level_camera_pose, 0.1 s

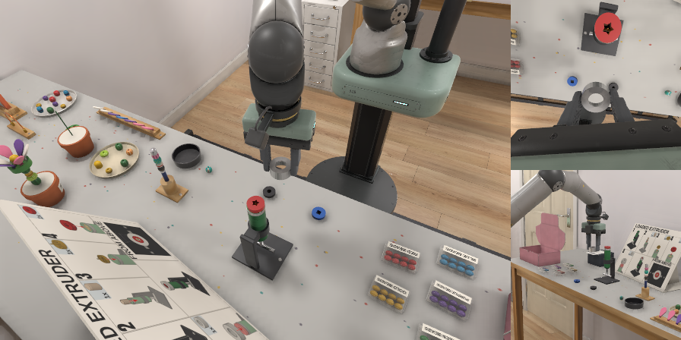R 9 430 393, 0 100 0, -95 0 30, 41. Camera 611, -7 74 67, 100 9 0
R502607348500600500405500530041

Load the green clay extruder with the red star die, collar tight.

R497602341500600500405500530030
